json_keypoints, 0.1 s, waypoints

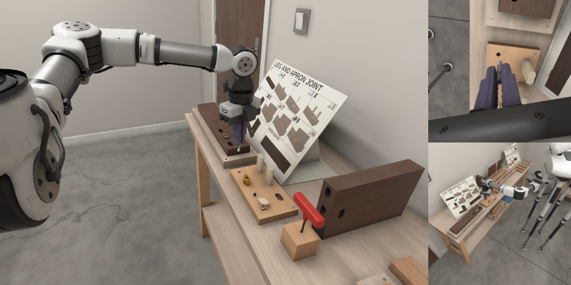R 753 108 129, 0 0 -100, 100 -8 0, 7. Base. Camera 274 -323 507, 57 64 -52, 74 -67 -2
{"arm": {"points": [753.7, 107.7, 248.6, 740.0, 108.6, 128.7, 766.9, 106.5, 128.6]}, "base": [0.0, 0.0, 0.000]}

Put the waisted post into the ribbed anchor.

{"arm": {"points": [764.6, 128.6, 248.7, 756.1, 123.0, 128.7, 773.1, 133.5, 128.7]}, "base": [0.3, 0.1, 0.000]}
